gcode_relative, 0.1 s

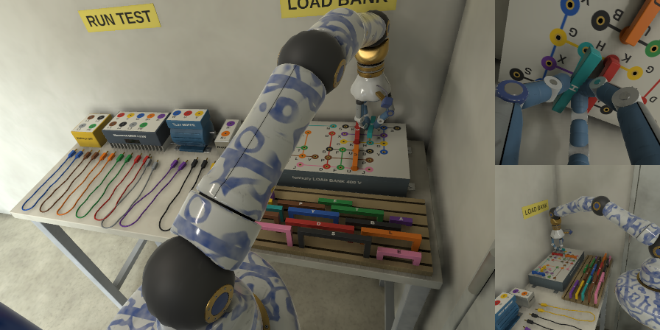R 651 -217 90, -1 -6 -100, 11 99 -6, 4, tips 0 -16 145, 4 5 146, -5 5 144. Base. Camera -96 -185 645, 68 31 -67, 27 -95 -17

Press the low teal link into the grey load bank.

G91 G1 X0.8 Y0.5 Z0.2 A0.5 B0.2 C0.6 S49.5
